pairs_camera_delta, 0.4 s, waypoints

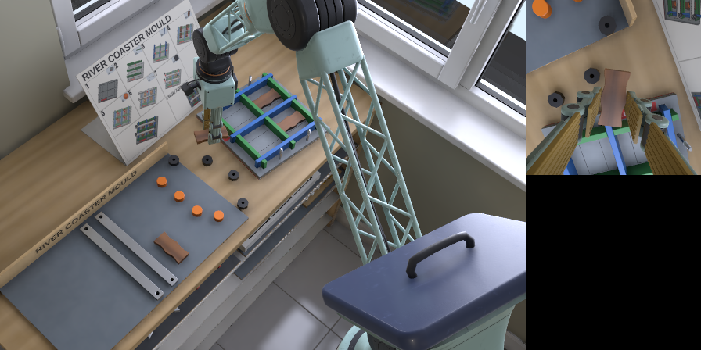R -145 -127 1757, -10 56 82, -31 -80 51, 39. Camera 2289, 9 -55 -83

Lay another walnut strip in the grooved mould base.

position x=+62 y=-68 z=+55 rotation rx=+2.4 ry=-10.1 rz=-15.2 grip=-39
